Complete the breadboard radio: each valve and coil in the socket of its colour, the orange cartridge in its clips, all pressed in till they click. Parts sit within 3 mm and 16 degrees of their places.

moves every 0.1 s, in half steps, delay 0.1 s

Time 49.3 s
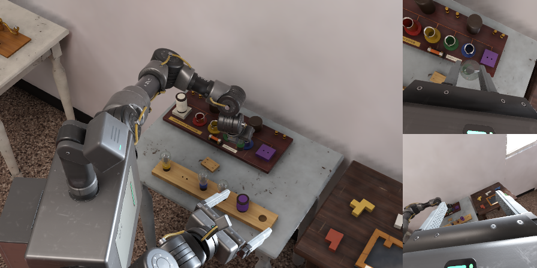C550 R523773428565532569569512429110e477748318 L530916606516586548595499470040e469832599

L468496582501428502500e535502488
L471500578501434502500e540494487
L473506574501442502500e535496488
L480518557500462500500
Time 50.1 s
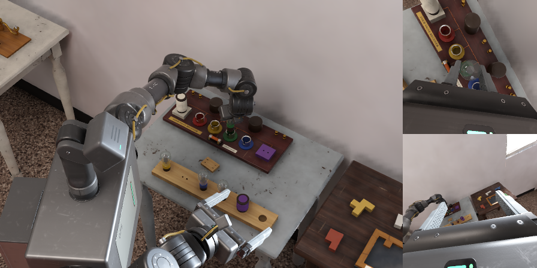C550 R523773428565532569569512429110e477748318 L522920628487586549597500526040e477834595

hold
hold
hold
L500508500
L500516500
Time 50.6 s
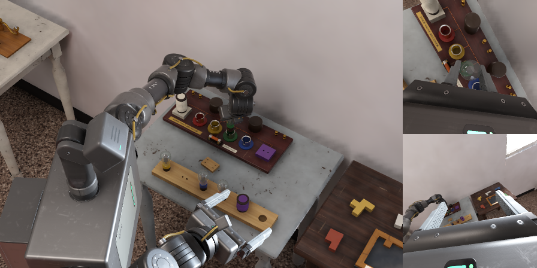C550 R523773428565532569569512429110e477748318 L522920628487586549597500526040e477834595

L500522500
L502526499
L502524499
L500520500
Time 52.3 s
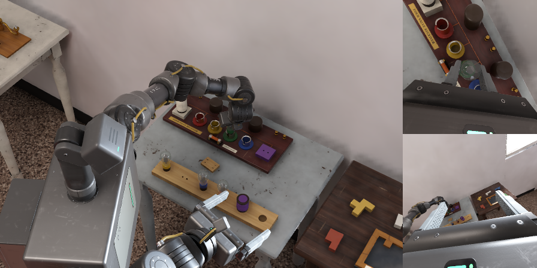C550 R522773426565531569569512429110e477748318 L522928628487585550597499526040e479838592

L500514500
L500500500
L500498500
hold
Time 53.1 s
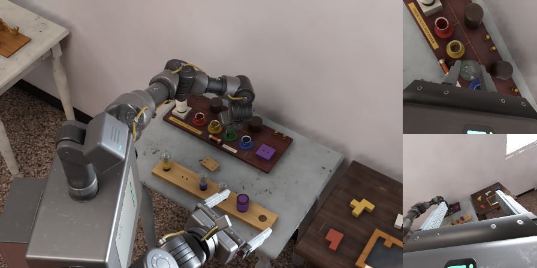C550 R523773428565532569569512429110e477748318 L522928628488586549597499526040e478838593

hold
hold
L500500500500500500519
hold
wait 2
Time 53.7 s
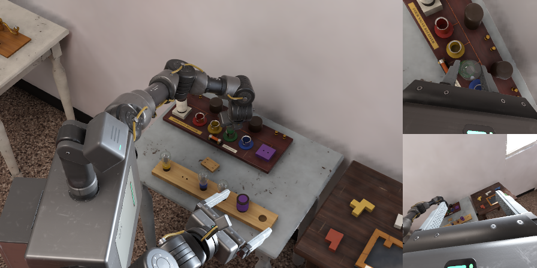C550 R523773428565532569569512429110e477748318 L522928628488586549597499526058e478838593

L501498497
L503482486
L507462471498502501500
L511448449499512503500
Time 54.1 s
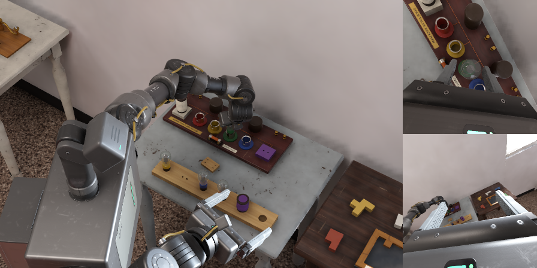C550 R523773428565532569569512429110e477748318 L523926626488586549597499526059e478836594

L516446427501526502500e502466513
L515460405500544500500e500460514
L512480390498556501500e502466511
L511496381498562501500e509478503
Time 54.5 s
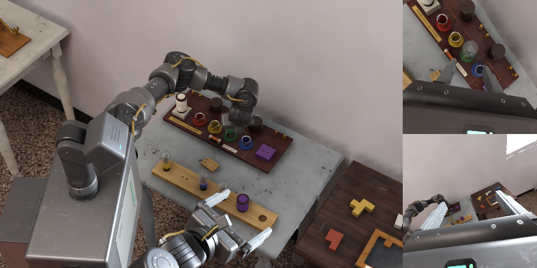C550 R523773428565532569569512429110e477748318 L526917612497586551600500508059e478831596

L510504380498562501500e517490496
L510508380498562501500e516506492
L512510378498562501500e515518487
L511510377498564501500e516522484
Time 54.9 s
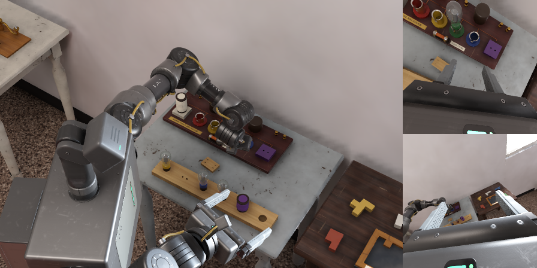C550 R523773428565532569569512429110e477748318 L528917587518586547593500464059e481829596

L509508378500562500500
L508506393499548498500
L504504417498530501500e535516474
L502502450498516501500e531502481
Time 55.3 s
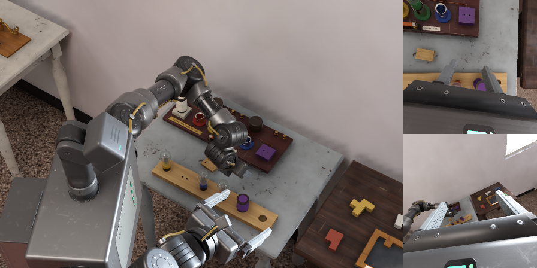C550 R523773428565532569569512429110e477748318 L530919563536586535570500429059e485834591

L503500479
L499502498500500500500
hold
hold
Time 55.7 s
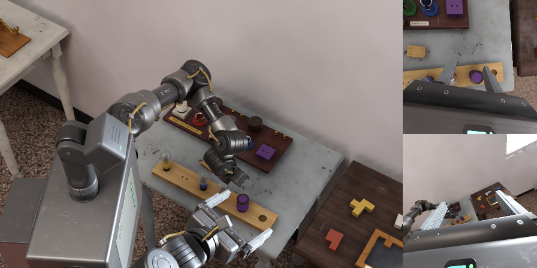C550 R523773428565532569569512429110e477748318 L531919556538587532565500424059e489835589

L503506483e520506487
L508514466e540510470
L510530454e547518459
L509546456e535530459
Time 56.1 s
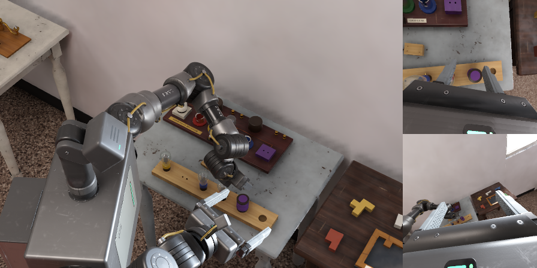C550 R523773428565532569569512429110e477748318 L531920553538587532565500424059e493836586

L505560472e511534473
L502568489
L499562498
L497550502
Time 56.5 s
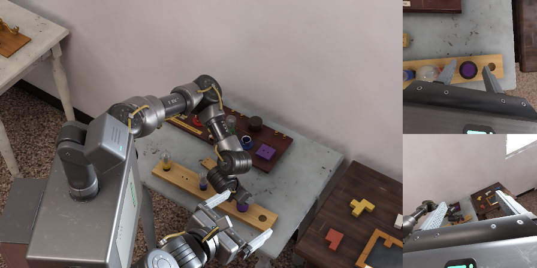C550 R523773427565532569569512429110e477748318 L533932547538587533565500424059e496842580

L498534501
L499522498
L501510497
hold
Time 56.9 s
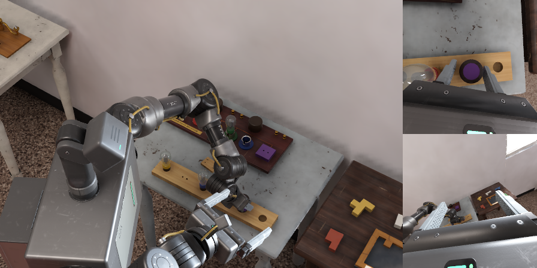C550 R523773428565532569569512429110e477748318 L532941547538587533565500424059e495845579

hold
L498500501500500500477
hold
hold
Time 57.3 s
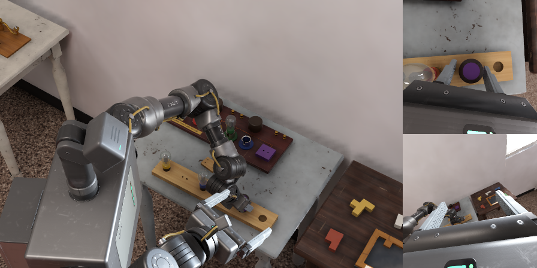C550 R523773428565532569569512429110e477748318 L532941547538587533565500424059e494845579

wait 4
L500500500500500500504
hold
hold
hold
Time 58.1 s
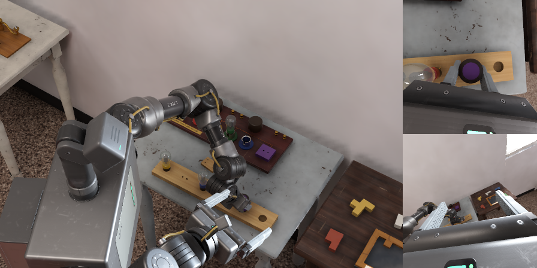C550 R523773428565532569569512429110e477748318 L532941547538587533565500424043e494845579

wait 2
L500474500
L504450507
L516440538
L529446572500500500500
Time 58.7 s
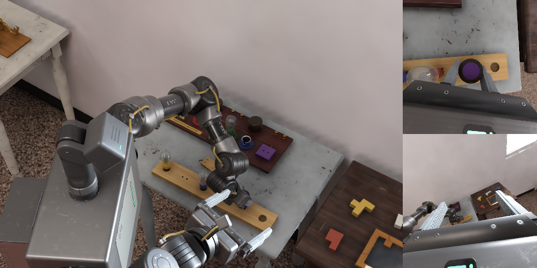C550 R523773427565532569569512429110e477748318 L534933550538587533565500424043e494841582

L539464597500502500500
L544482608
L546492614
L547494613499502498500
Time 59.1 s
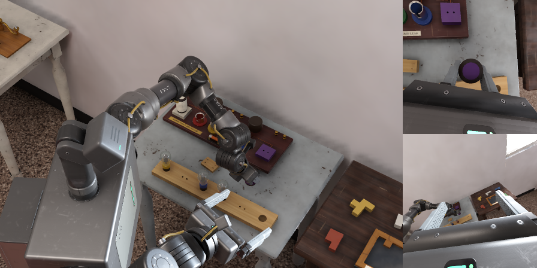C550 R523773428565532569569512429110e477748318 L542928572538587532565501424043e485830593

L548494610e480468521
L546496611500502500500
L545502609502502499500
L538510600502502499500
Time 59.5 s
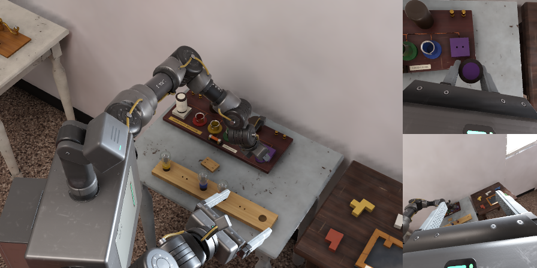C550 R523773427565532569569512429110e477748318 L552928595538587532563500423043e482826596

L528520570
L515528540
L506520513
L501506502
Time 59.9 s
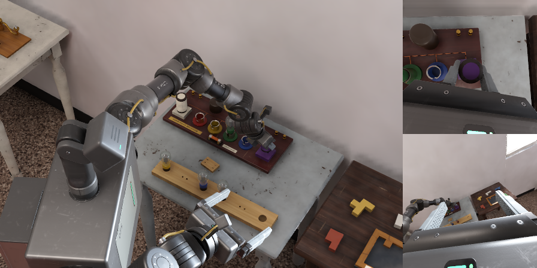C550 R523773428565532569569512429110e477748318 L557932606539587532563500422043e484829594

L499500498
hold
hold
L498506501
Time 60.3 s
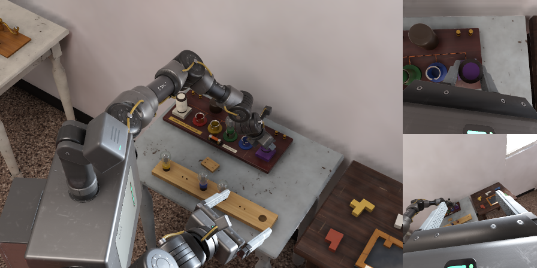C550 R523773428565532569569512429110e477748318 L556932605539587532563500422043e484829594

L497512499
L499516498
L499516498
L500514500
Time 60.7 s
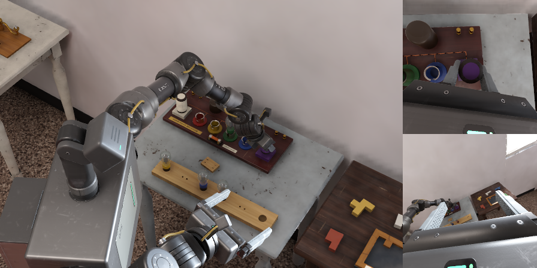C550 R523773428565532569569512429110e477748318 L556935605539587532563500422043e485831593

L500510500
hold
L499502498
hold
hold
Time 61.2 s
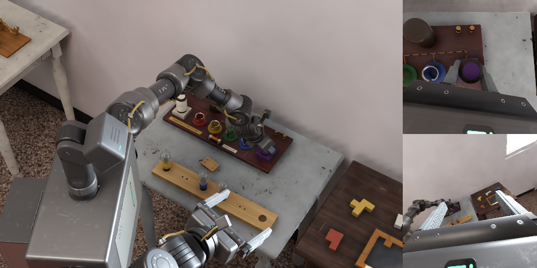C550 R523773427565532569569512429110e477748318 L556936605539586532563500422043e485832592

L500512500
L500524500
L499534498
L499542498
hold
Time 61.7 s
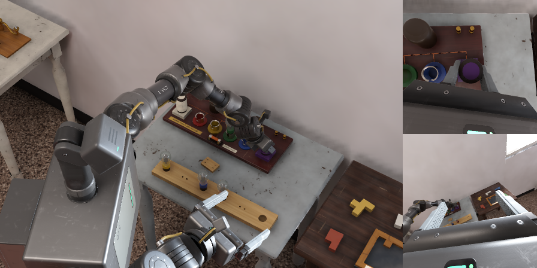C550 R521772426565531569569512429110e477748318 L556937606540585533564500423043e485833591

L499538498
L497520499
L497502499
L499498498
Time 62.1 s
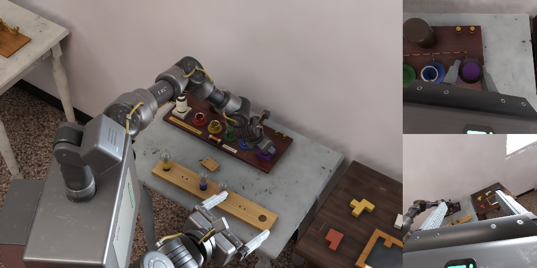C550 R522773427565531569569512429110e477748318 L556937606540585533564500423043e485833592

L499496498
hold
hold
L499498498500500500500
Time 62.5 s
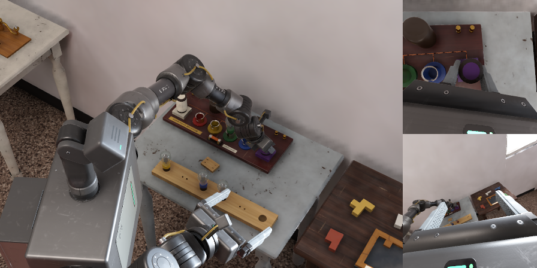C550 R523773428565532569569512429110e477748318 L556937606539586532563500422043e485832592

hold
hold
hold
hold
hold
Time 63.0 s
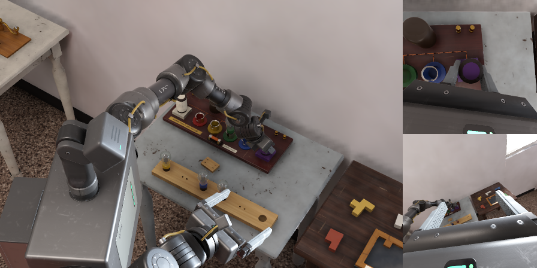C550 R523773428565532569569512429110e477748318 L556937606539586532563500422043e485832592

hold
hold
L499498498500500500517
hold
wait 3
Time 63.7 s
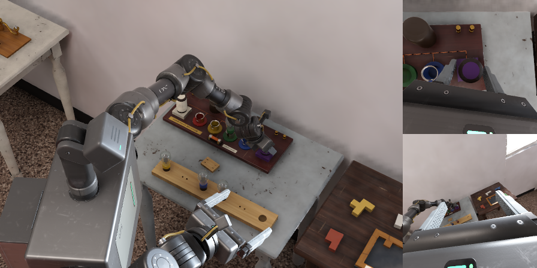C550 R523773428565532569569512429110e477748318 L556937605539586532563500422060e485832592

L492486496
L480466485
L463448474501512502500
L446442464499528503500
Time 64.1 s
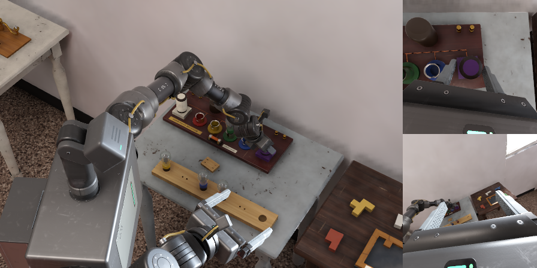C550 R523773428565532569569512429110e477748318 L554933604539586532563500422060e483829594

L432446457498546501500
L424458452498560501500
L416468451498566501500
L410476450498568501500
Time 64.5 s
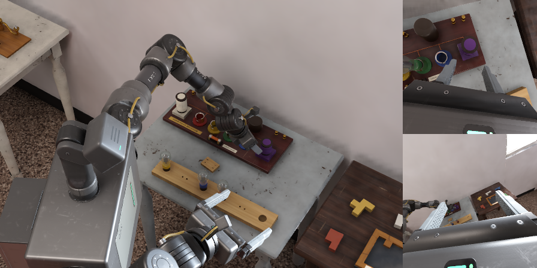C550 R523773428565532569569512429110e477748318 L539922594546587516532501405060e464815604

L410478450498570501500
L409480451498570501500
L408480449500570500500
L403480450500570500500
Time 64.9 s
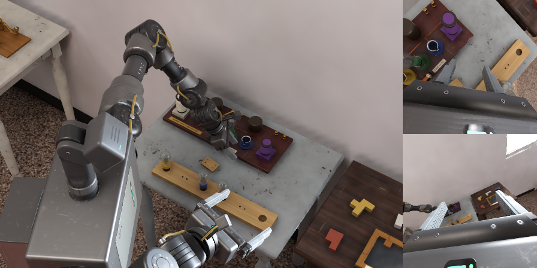C550 R523773428565532569569512429110e477748318 L520917583547588492483501402060e451805607

L406484450498568501500
L404490451498568501500
L417508460498558501500
L440530473498540501500
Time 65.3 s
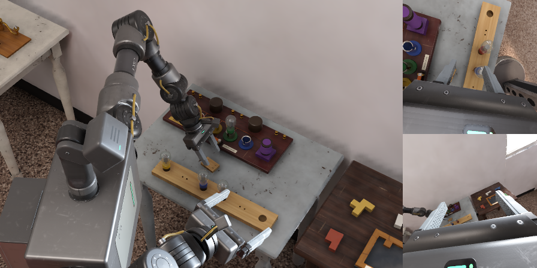C550 R523773428565532569569512429110e477748318 L500914573538588471438501421060e446799607

L467532484498522501500
L488518493
L497504499500502500500
hold
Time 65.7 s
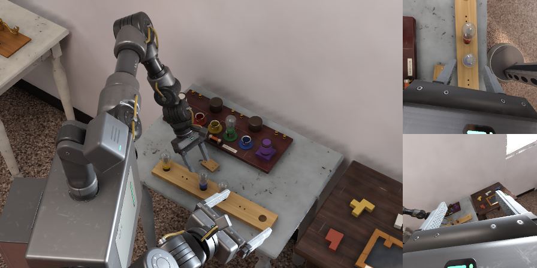C550 R523773428565532569569512429110e477748318 L494919570533588465428500431060e447801607

hold
L504506492
L516516484
L521530478
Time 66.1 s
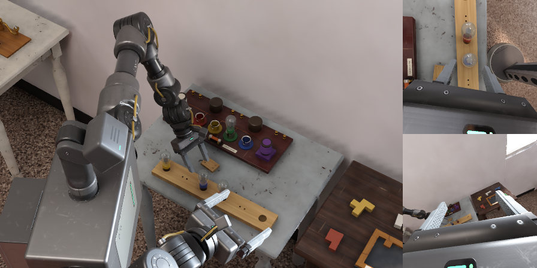C550 R523773427565532569569512429110e477748318 L494919570533588465428500431060e448801607

L520544479
L513548487
L506546494
L501536497
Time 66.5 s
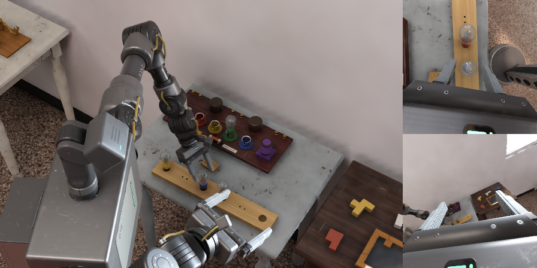C550 R523773428565532569569512429110e477748318 L499929566533588465428500431060e454812606

L497526499
L498514501
hold
hold
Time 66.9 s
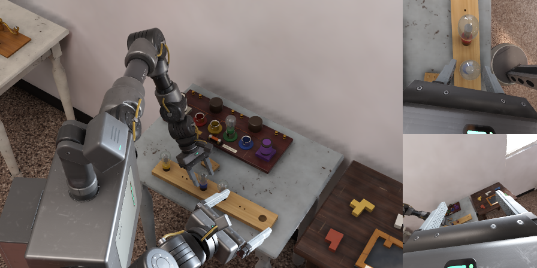C550 R523773428565532569569512429110e477748318 L498933566533588465428500431060e456815606

L500500500500500500475
hold
hold
hold
hold
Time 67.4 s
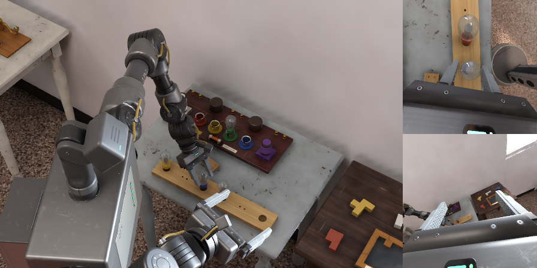C550 R523773428565532569569512429110e477748318 L498934566533588465428500431043e456815606

hold
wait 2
L501472502
L506446506500494500500
L516442516500474500500
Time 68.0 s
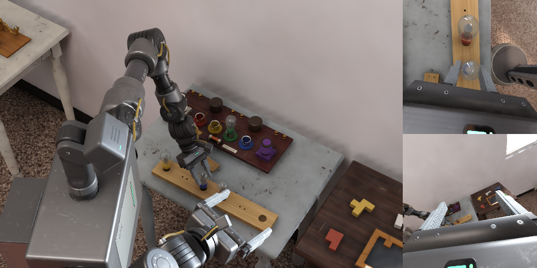C550 R523773428565532569569512429110e477748318 L499930566533588465428500431040e454810607

L525456529500452500500
L533468538500438500500
L536478543500430500500
L538486545500428500500
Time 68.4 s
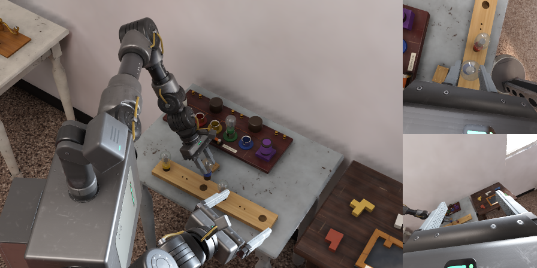C550 R523773427565532569569512429110e477748318 L504921572543588479457500410040e451805607

L537490547500428500500
L536492546500428500500
L536494546500428500500
L533494545500428500500
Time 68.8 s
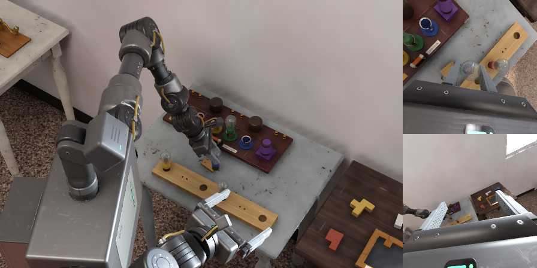C550 R523773428565532569569512429110e477748318 L512919582548588504508500400040e452807607

L531496546500426500500
L531494546501426502500
L531496546501428502500
L529494546501428502500e558530485
